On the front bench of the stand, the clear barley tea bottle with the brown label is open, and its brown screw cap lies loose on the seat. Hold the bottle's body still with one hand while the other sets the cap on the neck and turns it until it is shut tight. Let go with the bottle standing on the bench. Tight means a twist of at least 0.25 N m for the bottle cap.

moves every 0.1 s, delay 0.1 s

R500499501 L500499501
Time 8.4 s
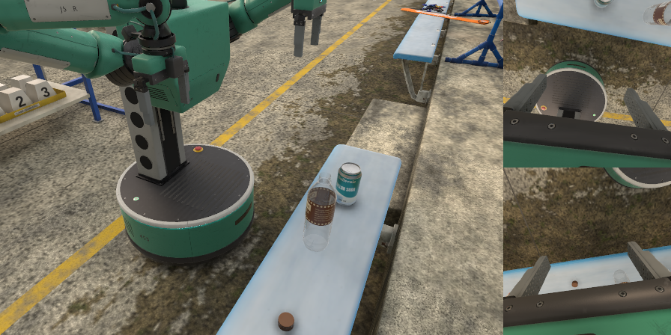C535 R452581422499600500546500589110e361528408 L534562477500600500454500411110e557523566

R500501501 L500501501
R499507501e501508499 L499507501e500508499
R499514501e500516500 L499515502e500516499
R499520501e501521500 L500521501e500523500
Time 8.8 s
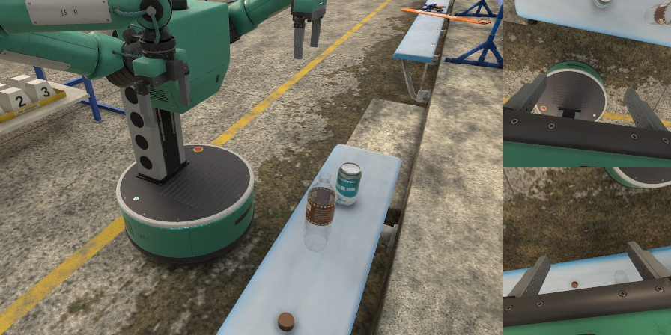C535 R452583422499600501546500589110e361529408 L534564477500600500454500411110e557524566

R500525501e501523498 L500525501e501525499
R500525501e501523498 L500525501e501524499
R500523501e501523498 L500523501e501523500
R499520501e501522499 L499520501e500522499
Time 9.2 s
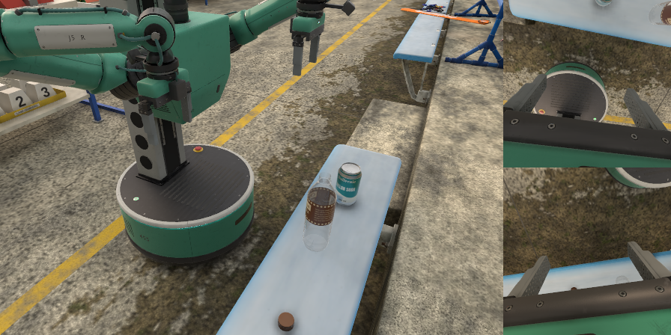C535 R453595422499600501546500589110e361541407 L534576477500600500454500411110e557536566

R499519501e501521500 L499519501e500522499
R499520501e501521500 L500520501e500522499
R500520501e501520500 L500520501e500522500
R500520501e501521499 L500520501e500522500
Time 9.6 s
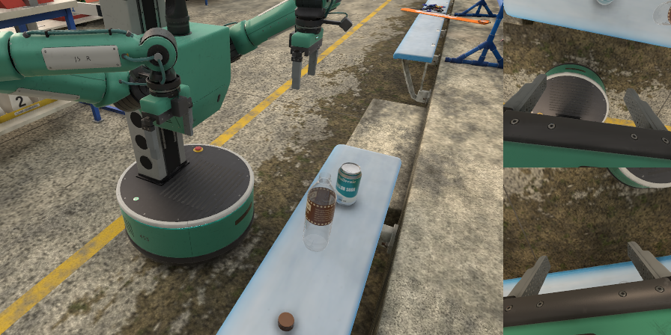C535 R452604422499600501546500589110e361550408 L534585477500600500454500411110e557545566

R500519501e501521500 L499519501e500522499
R499515501e501520501 L499516501e499520499
R499508501e501513501 L500509501e499513499
hold
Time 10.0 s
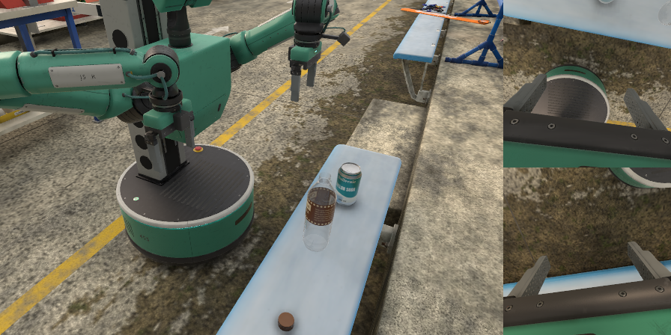C535 R452611422499600501546500589110e361556408 L534592477500600500454500411110e557552566

hold
R500500501
hold
hold
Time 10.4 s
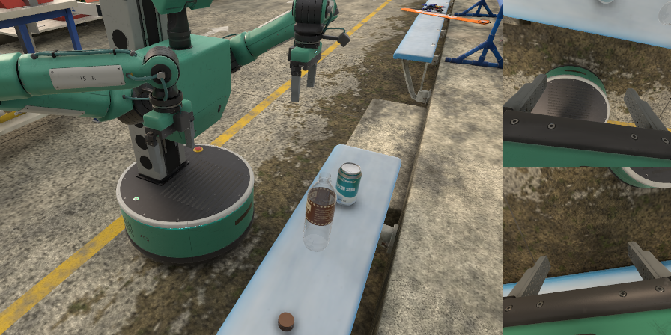C535 R452611422499600501546500589110e361557408 L534592477500600500454500411110e557553566

R504501496500497500500 L499502499498501498500
R510503490500494500494 L499507494496502496500
R519506479500488500500 L499514487493505493500
R527509470499482500493 L499520481489507491500
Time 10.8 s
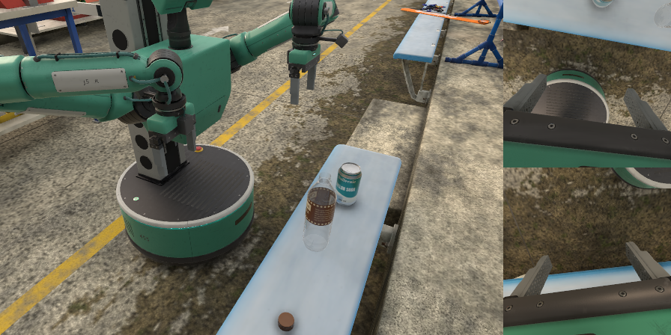C535 R455612419499600501540500591104e363558406 L534594475504600496452499412110e557553566

R535512461499478500500 L499525476486509488500
R539514457499475500494 L499528474485509486500
R541515455499473499500 L498529472484510485500
R542516454499473499494 L498529471483510485500e502509493
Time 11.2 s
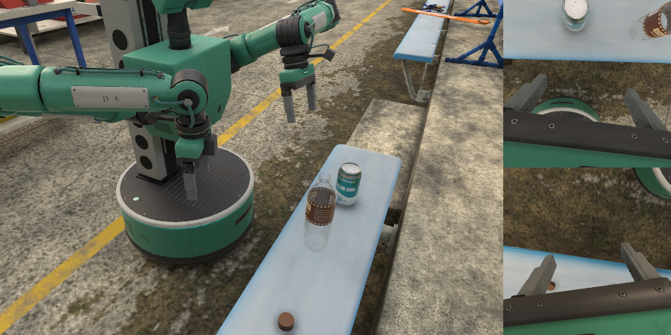C535 R470618402498600500508500600092e376557399 L534605464520595476440492420110e558556564

R542517454499473499500 L498528471483510485500
R542518455499473499494 L497528472484510485500
R541519455499473499500 L497528472484511486500
R541521455499473499494 L497527471484511486500
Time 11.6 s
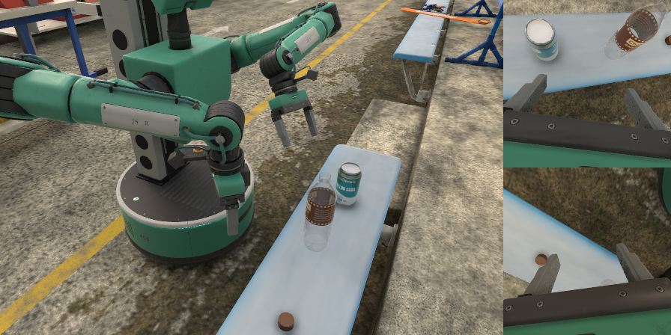C535 R488625382499600501470499595080e395555394 L533618452534580451427489433110e559560560

R541523456499473499500 L497527471483510485500
R540525457499473499493 L497526472483510485500
R538529459499473499500 L498526472484510485500e504533483
R536533462499473499496 L498526473484510485500e503537483
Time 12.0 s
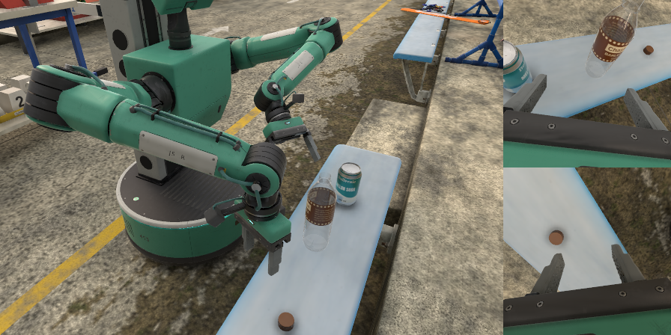C535 R506638361499600501432499573067e421560389 L532631438539555426414493449110e561574551

R529535469499476499500 L499523475485509487500e504539487
R522535477499479499500 L500519480487508489500e503538490
R513527487499485499500 L501513486490506491500e502527494
R506518495499491499500 L500508492494504494500e500519495
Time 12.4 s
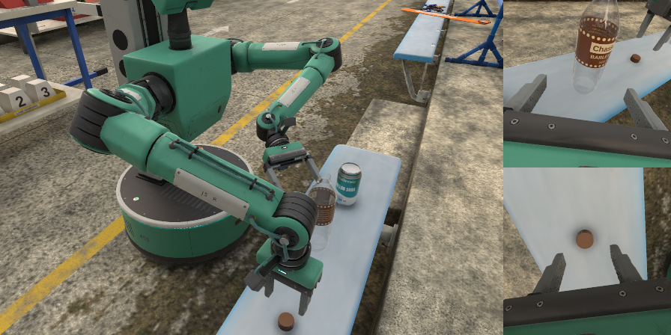C535 R515652351499600501414499551063e433568388 L531639429538536414409498459110e561586547

R502506500499496499500 L500502496
R500501501
hold
hold
hold
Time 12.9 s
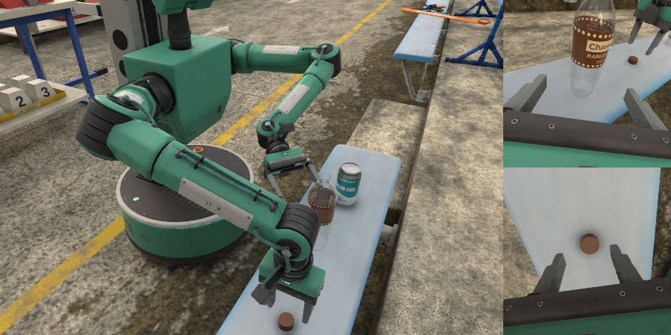C535 R516655350500600500411500546063e435571387 L532641427537531412408500461110e562590546

R500498501
R500497501 L500498502
hold
R499497501
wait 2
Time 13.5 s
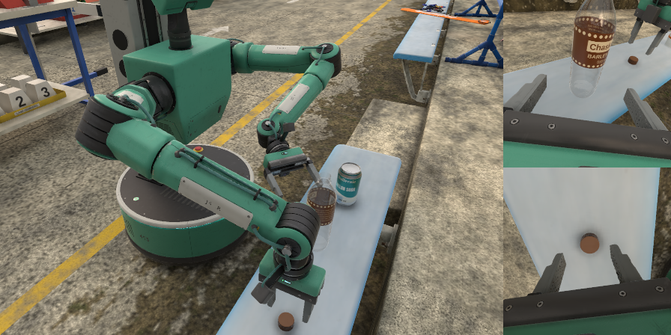C535 R516654351500600500411500546063e435570387 L532640428537531412408500461110e562590546

R500502503500500500497 L503500493499500500493
R499506504 L507503484499500500490
R499512504500500500497 L511506475e493508485
R498515503500500500494 L514507468500500500497e490506481
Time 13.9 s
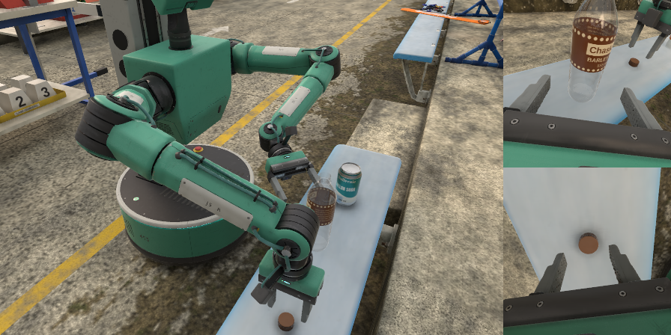C535 R516657352500600500411500546057e435571387 L534642421537531412408500461100e560592543

R499517502 L515508465e488510478
R499518501 L516509465e488513479
R500514501 L514507471e489511482
R500511501500500500491 L510506477e490511484
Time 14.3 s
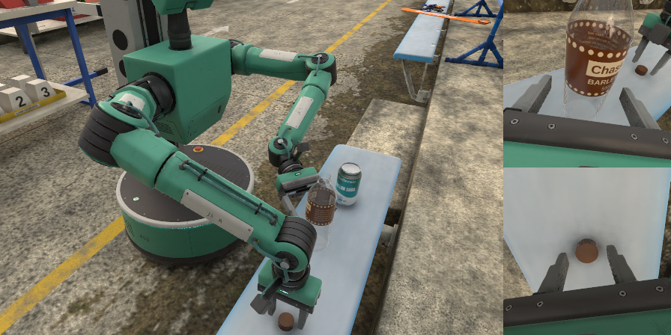C535 R516665352500600500411500546054e436574386 L541646407537531412408500461097e555596535

R500506501 L506504485e493509489
R500503501499500500494 L504501492499500500479e495506492
L501501497
hold
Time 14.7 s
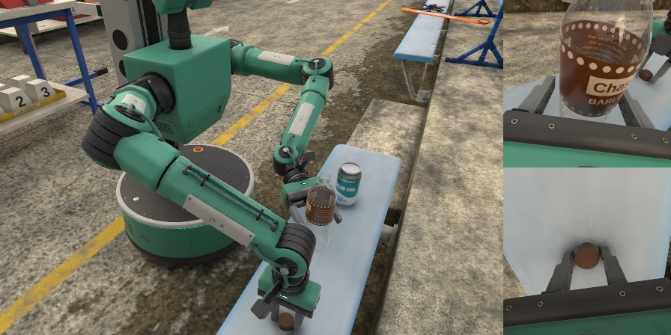C535 R516668352500600500411500546039e437575386 L543648402537531412408500461076e553599532

hold
R499498501500500500460 L500498501500499500481
hold
hold
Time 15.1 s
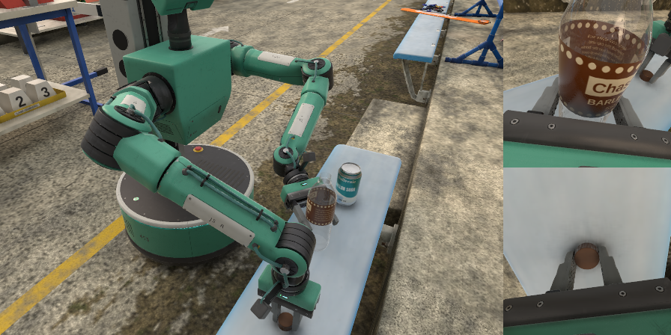C535 R516667352500600500411500546032e437575386 L543648402537531412408500461064e553598532

hold
R500498501500499500500
R500492501500497500500
R500483502500493500500
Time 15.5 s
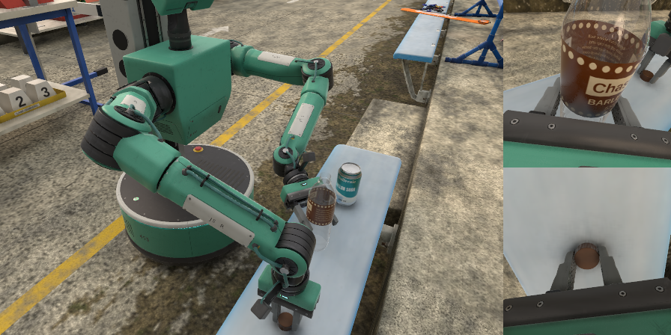C535 R516667352500600500411500545032e437575386 L543648402537531412408500461062e553598531

R500468504500487500500
R501455506500481500500
R503443511500475500500
R505438517500471500500
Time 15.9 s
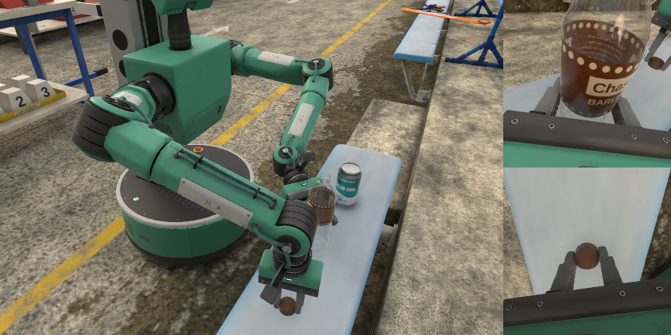C535 R516649354500600500402500519032e433569387 L543648402537531412408500461062e553598531

R507438525500470500500
R509441531500470501500
R511445537500471501500
R513449543500471500500
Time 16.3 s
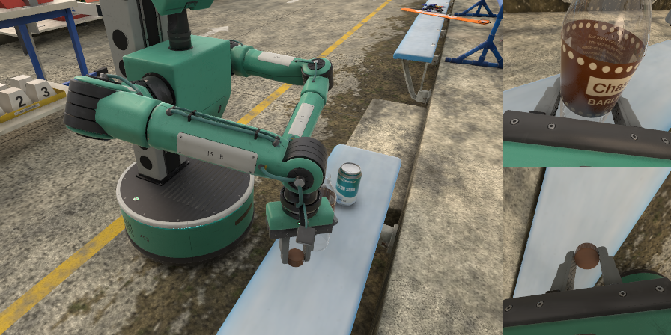C535 R520625366500600500403500476032e431560391 L543648402537531412408499461062e553598531

R515456549500470500500
R516463554500470500500
R518473558500470500500
R518480560500471500500
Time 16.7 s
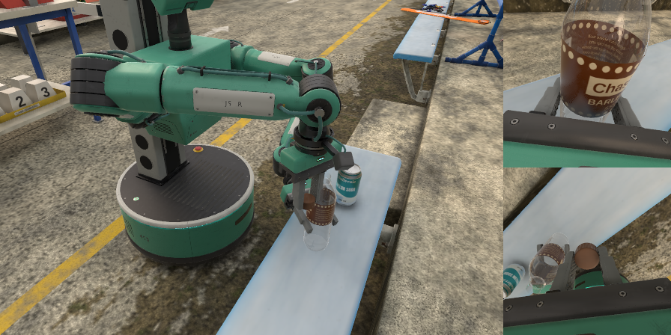C535 R526610385500600500419500441032e433554394 L543648402537531412408499461062e553598531

R517489557500474500500
R515495550501477500500
R511500535501484500500
R506501522500490500500
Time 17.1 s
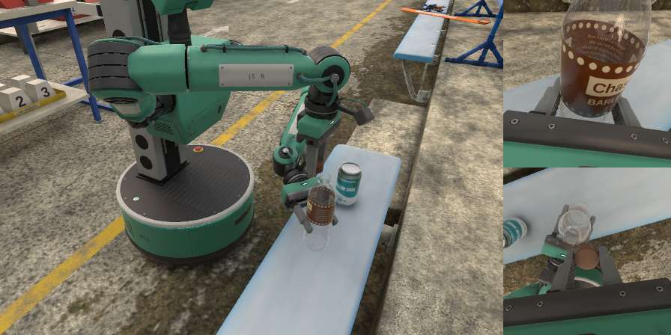C535 R534607408500600500448500415032e441549399 L543648402537531412408499461062e553598531

R502500511
R501499504
hold
hold
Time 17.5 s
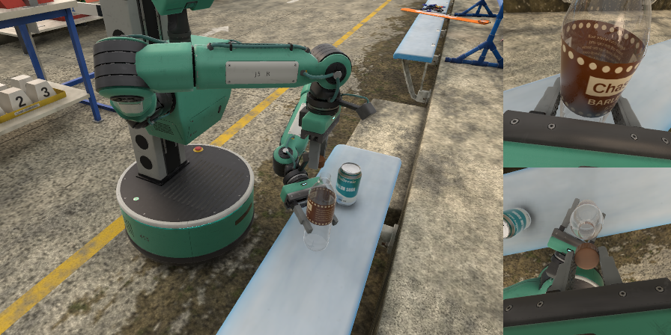C535 R534607411500600500451500413032e442549400 L543648402537531412408500461062e553598531

R504499497500500500500
R509500494
R511503493
R509505494
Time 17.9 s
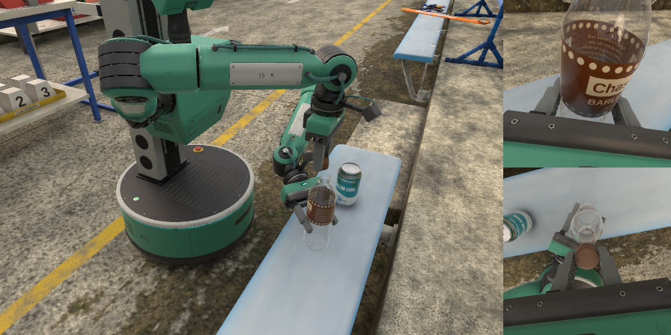C535 R537607409500600500451500413032e444549400 L543648402537531412408499461062e553598531

R506506496
R503506499
R501506500
R500506501
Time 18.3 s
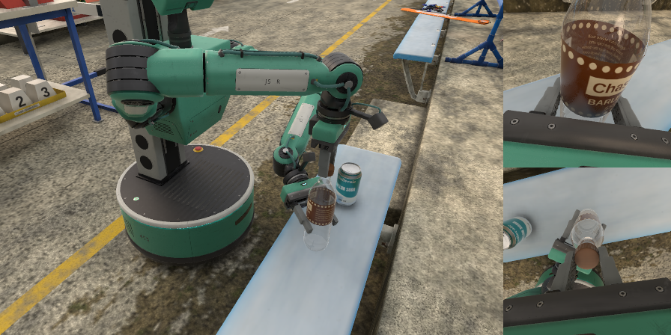C535 R539610407500600500451500413032e447551400 L543648402537531412408500461062e553598531

R499505501
R499503501
R500501501
R500500501
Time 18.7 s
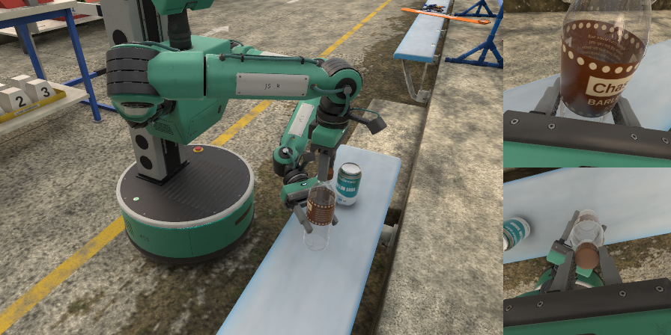C535 R539613407500600500451500413032e447552400 L543648402537531412408500461062e553598531

hold
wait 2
R500500501
R500502501500502500500
R499503501500511500500
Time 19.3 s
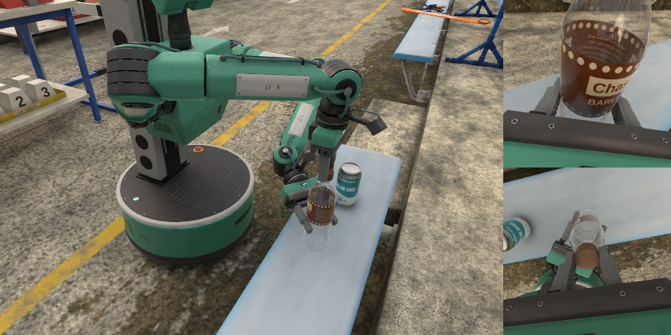C535 R539614407500600500450500413032e447552400 L543648402537531412408500461062e553598531

R499502501500522500500
R500501501500534500500
R500501501500542500500
R500500501500546500500
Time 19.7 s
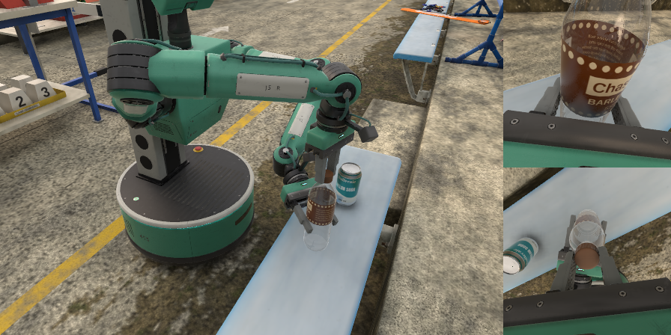C535 R539615407500600500422500437032e447550401 L543648402537531412408499461062e553598531

R499501501500547500500
R500501501500548500500
R500501501500548500500
R500501500501547500500
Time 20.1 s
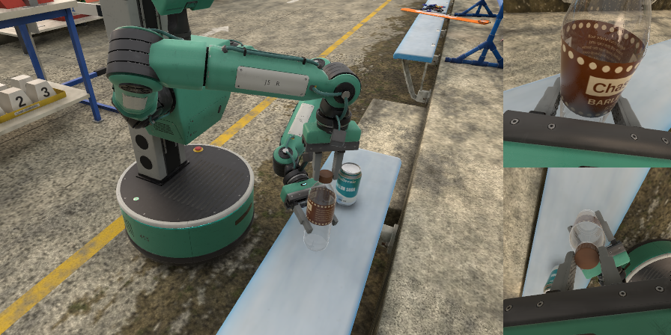C535 R539615407500600500400500501032e447546404 L543648402537531412408500461062e553598531

R499501500501547500500
R499501501500547500500
R499501501500547500500
R500501501501547500500
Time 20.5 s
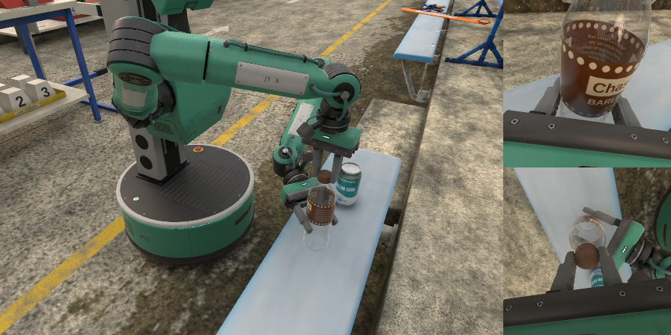C535 R539615407500600500429500571032e448543406 L543648402537530412408500461062e553598531

R500501501501547499500
R499500501500547500500
R499500501500548500500 L500499501500500500500
R499501501501547500500
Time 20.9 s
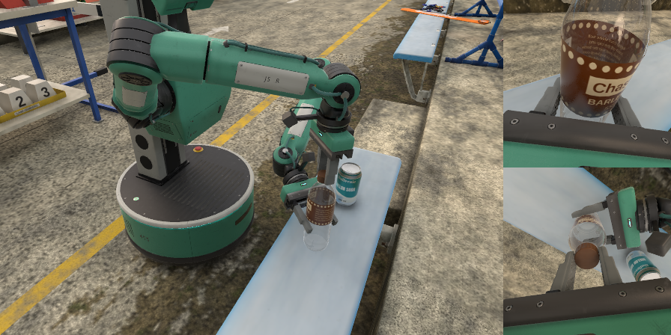C535 R539615407500600500482500598032e448543406 L543648402537530412408500461062e553598531

R499501501501547500500
R500501501501547500500
R500501501501548500500
R500501501501548500500
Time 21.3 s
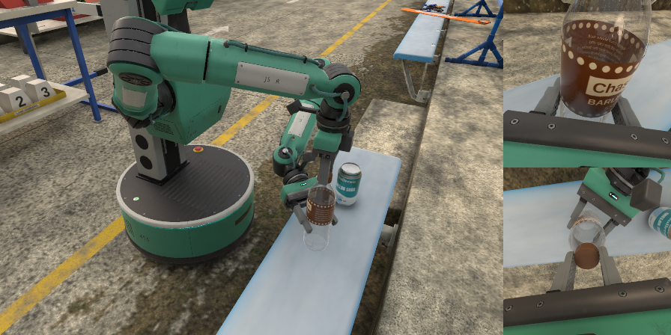C535 R539615407500600500557500582032e448543406 L543648402537530412408500461062e553598531

R499500502501547499500
R499500502501547499500
R500501502501547499500
R500501501501547499500
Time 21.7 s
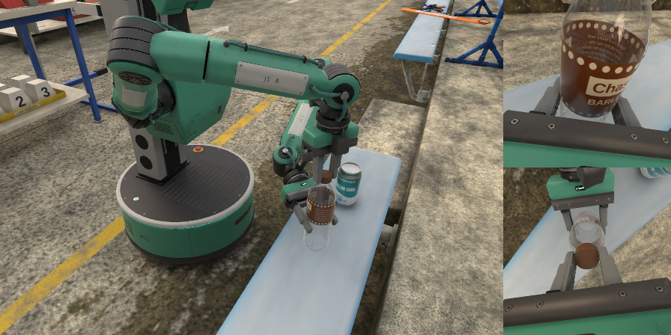C535 R539615407500600500593500536032e448543406 L543648402537530412408500461062e553598531

R500501501501547499500
R500500502501545499500
R500500502500541499500
R500500501500534499500
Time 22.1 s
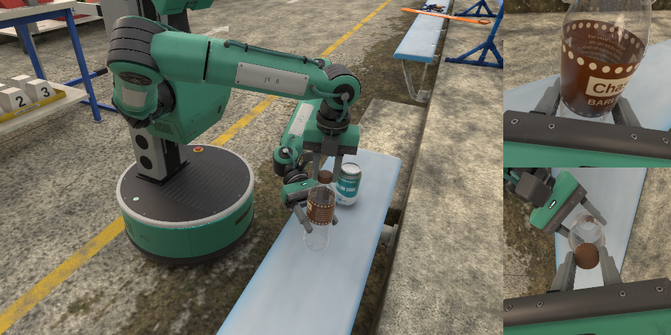C535 R539615407500600500595500470032e448543406 L543648402537530412408500461062e553598532

R500500501500527499500
R501501501500520499500
R501500501500515499500
R500500501500510499500
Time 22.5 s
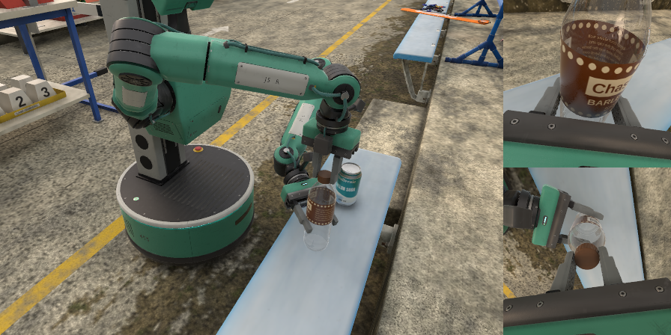C535 R539615407500600500580500439032e448543406 L543648402536531412408499462062e553598532

R500500501500506500500
R500500501500504500500
hold
R500501500500503500500
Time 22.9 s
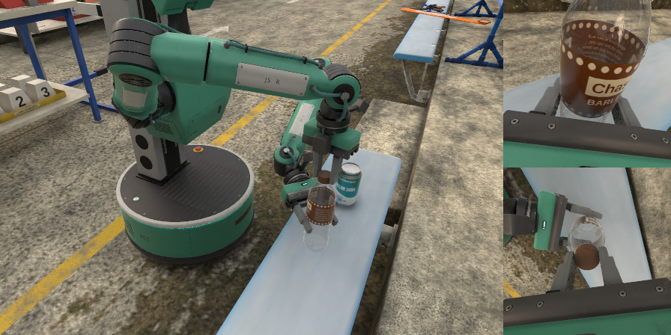C535 R539615407500600500575500434032e448543406 L543648402536531412408500462062e553598532

R500501500500503500500
hold
hold
R500499501500500500500
hold
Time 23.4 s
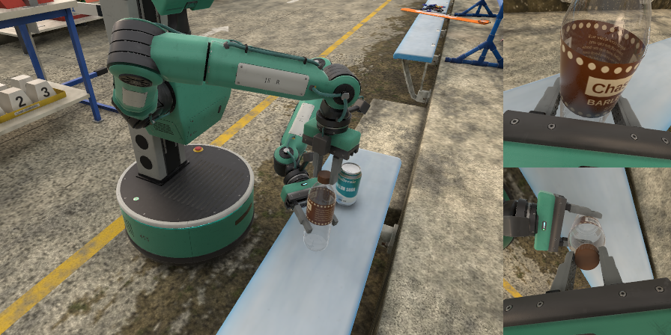C535 R539615407500600500574500432032e448543406 L543648402536531412408500462062e553598532

hold
hold
R500499501500501500530
hold
hold
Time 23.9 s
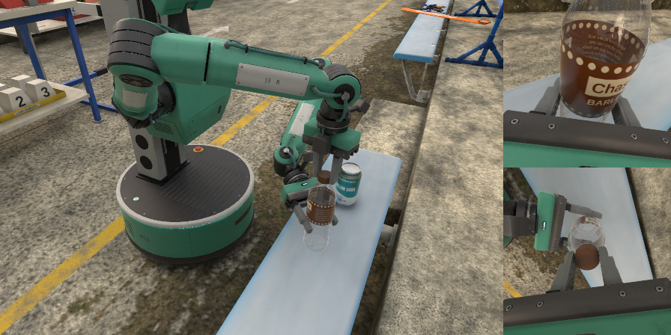C535 R539616407500600500574500433041e448543406 L543648402537531412408500461062e553598532

hold
R499497501500500500503 L500498501500500500534
R499495500500501499500e500503497
R499489500500501499509e498506495 L499498502500500500530
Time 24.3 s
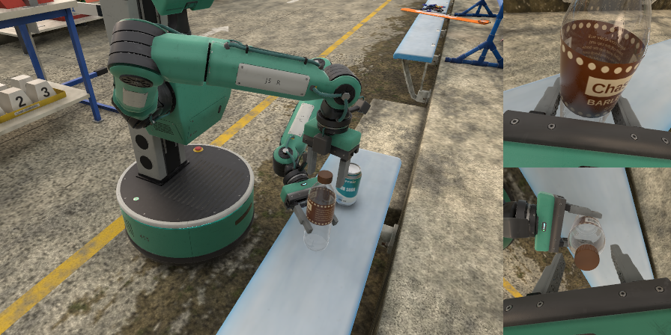C535 R539615407499600500574500432065e448543406 L543648402537531412408500461067e553598531

R497481500e497507494 L498498505
R496473500500500500512e496507493 L495495512499500500504
R493467499e494507492 L491491521
R489465497500500500512e492503494 L488489528500500500505
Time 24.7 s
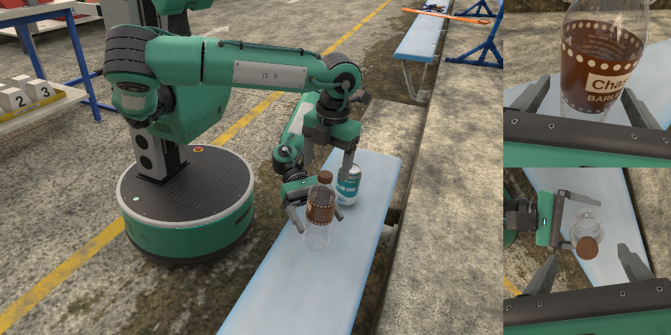C535 R538607407500600500573500432086e445546403 L541646405537530412408500461101e555597535

R485466494 L486487533
R483469493500500500509 L485487535500500500503
R482474493 L486488533e510490519
R484480494500500501503 L489490528e507489515
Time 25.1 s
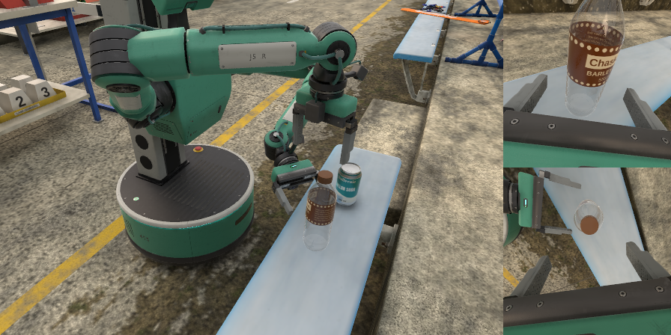C535 R533595404501600500573500432107e440544402 L536642417537530412408500461109e559593541

R488487495 L492493519
R493492498 L495496511
hold
R499498501
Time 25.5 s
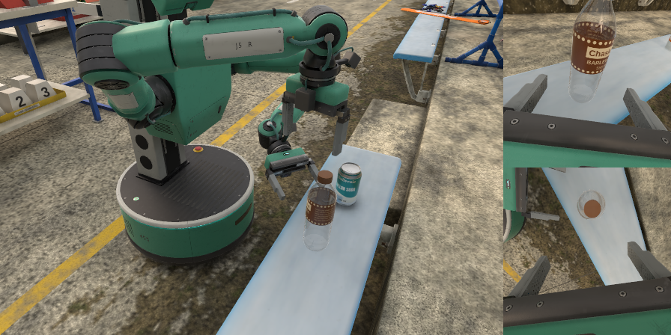C535 R528589402500600500573500432110e435543402 L533639426537530412408500461109e561590546

hold
hold
hold
hold
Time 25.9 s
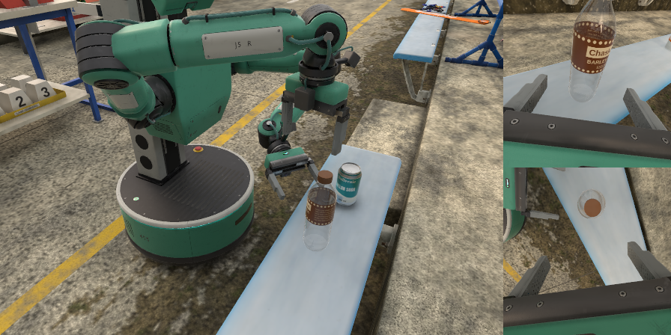C535 R528588402500600500573500432110e435543402 L533639426537531412408500461109e561590546

hold
hold
hold
hold
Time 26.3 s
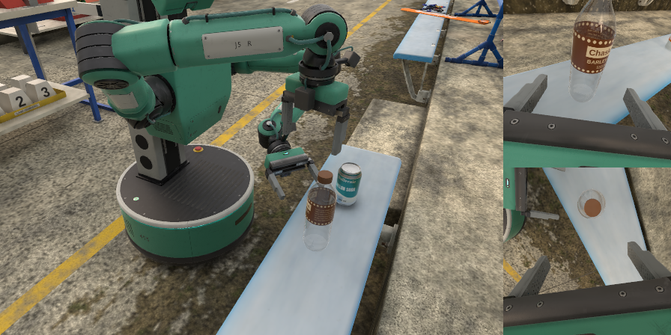C535 R528588402500600500573500432110e435543402 L533639426537531412408500461109e561590546

done
